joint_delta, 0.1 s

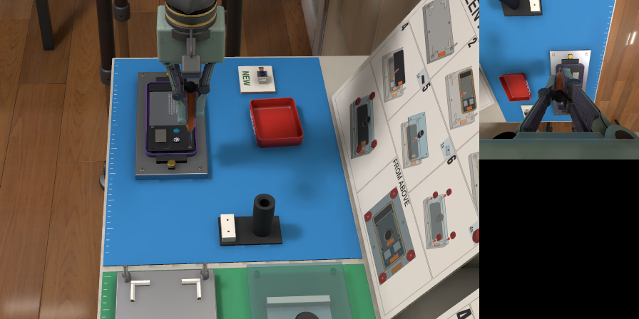R joints -55 99 79 96 -100 -99 136, 742 59 106, 1 0 -100, 2 -100 0, 9. Torso joints 567. Camera 1552 73 851, -69 5 -72, 2 100 5

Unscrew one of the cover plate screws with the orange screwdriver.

R500498501501502501499491
